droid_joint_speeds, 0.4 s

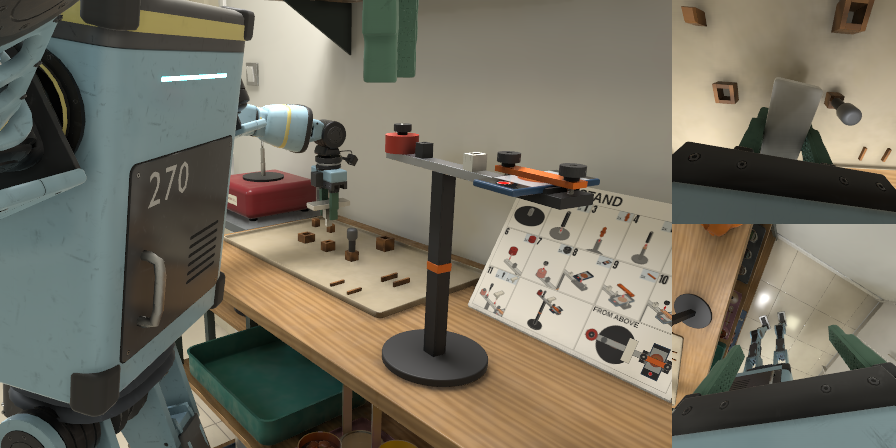R joints 122 44 -74 104 -64 115 -111, 373 -216 496, 1 0 -100, 0 -100 0, 110. L joints 121 122 -118 76 81 -78 0, 80 774 109, 0 0 -100, 68 -74 0, 39. Torso joints 510. Base. Camera 432 -654 498, -22 94 -27, 97 23 0

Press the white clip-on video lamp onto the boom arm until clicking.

[0.02, 0.00, 0.01, 0.01, 0.01, 0.01, 0.01, 0.00, -0.21, 0.06, 0.46, 0.46, 0.00, -0.32, -0.40, 1.00, -0.004, 0.000, 0.000, 0.000]
